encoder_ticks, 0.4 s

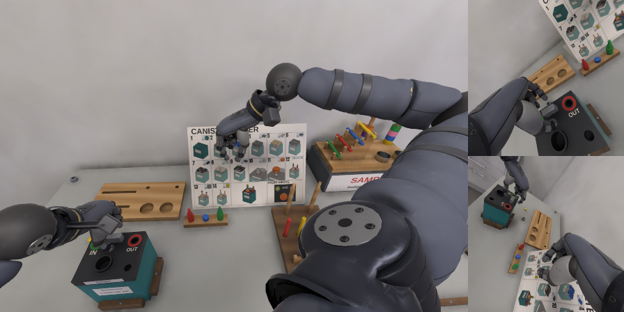R joints 54 107 -44 126 110 -56 -9, 385 -370 292, 0 0 -100, 85 52 0, 5, tips 15 32 125, 15 61 126, 7 44 74, -10 40 66, -21 39 60. L joints 66 18 -70 106 49 -77 36, 494 -68 176, 0 0 -100, -72 70 0, 28, tips 15 -17 124, 15 -77 125, 7 -44 74, -10 -40 66, -21 -39 59. Torso joints 766. Base. Head -48 39. Camera 107 -64 628, 52 -58 -63, -75 -66 0
2664,3261,1545,3485,3294,1408,1948,5,15,32,125,15,61,126,7,44,74,-10,40,66,-21,39,60,2804,2249,1254,3255,2606,1168,2462,28,15,-17,124,15,-77,125,7,-44,74,-10,-40,66,-21,-39,59,766,0,0,2048,1497,2491

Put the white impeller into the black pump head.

2671,3293,1520,3486,3309,1428,1932,11,15,26,125,15,67,126,7,43,74,-10,40,66,-21,39,60,2818,2246,1263,3259,2620,1153,2464,28,15,-17,124,15,-77,125,7,-44,73,-10,-40,66,-21,-39,59,766,0,0,2048,1495,2491
